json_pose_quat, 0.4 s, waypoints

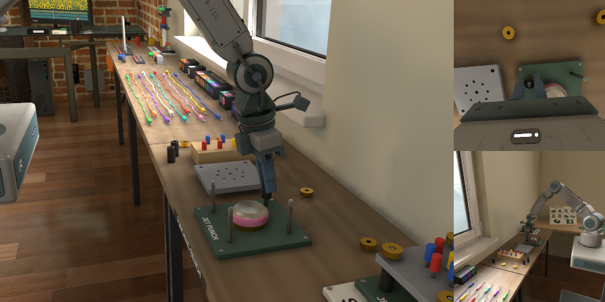R 619 -134 61, 20 0 -98, 3 -100 0, 18. Base. Camera 327 -883 428, 25 90 -35, 96 -26 2
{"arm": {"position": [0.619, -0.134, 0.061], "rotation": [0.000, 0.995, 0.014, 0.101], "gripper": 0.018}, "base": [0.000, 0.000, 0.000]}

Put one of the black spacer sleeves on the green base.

{"arm": {"position": [0.620, -0.134, 0.042], "rotation": [0.001, 0.994, 0.014, 0.106], "gripper": 0.000}}
